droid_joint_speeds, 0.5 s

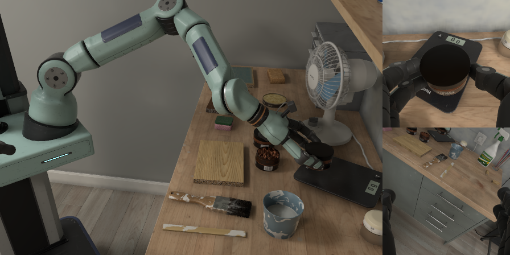R joints -3 2 1 141 74 38 -74, 473 -34 234, 42 78 -46, 90 -31 30, 152, tips 0 -92 177, 15 90 178, -15 90 178. L joints 61 44 52 94 70 -62 25, 709 681 100, 55 62 -56, 75 -66 0, 66, tips 0 44 176, 15 -46 178, -15 -41 178. Torso joints 523. Camera 1181 -50 670, -70 49 -52, 57 82 0

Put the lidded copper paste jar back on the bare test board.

[0.00, 0.00, 0.00, 0.00, 0.01, 0.00, 0.00, 0.00, 0.000, 0.000, 0.000, 0.000, 0.000, 0.000, 0.000, 0.000, 0.000, -0.21, -0.12, -0.04, 0.55, 0.22, -0.64, 0.76, 0.67, 0.000, 0.000, 0.000, 0.000, 0.000, 0.000, 0.000, 0.000, 0.000, 0.000]
